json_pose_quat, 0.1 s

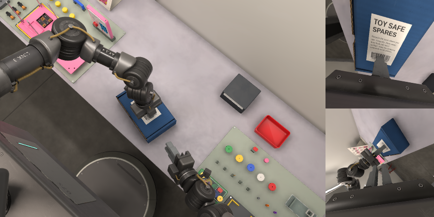R 373 -138 207, 31 84 -45, -52 -24 -82, 12. L 440 13 88, -5 -20 -98, 97 -25 0, 0. Base. Camera 262 -212 1222, 20 17 -97, 64 -77 -1
{"right": {"position": [0.373, -0.138, 0.207], "rotation": [0.524, -0.789, 0.321, 0.015], "gripper": 0.012}, "left": {"position": [0.440, 0.013, 0.088], "rotation": [0.066, 0.785, 0.610, -0.081], "gripper": 0.000}, "base": [0.000, 0.000, 0.000]}

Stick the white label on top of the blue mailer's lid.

{"right": {"position": [0.374, -0.138, 0.207]}, "left": {"position": [0.440, 0.014, 0.099], "rotation": [0.065, 0.785, 0.610, -0.082]}}
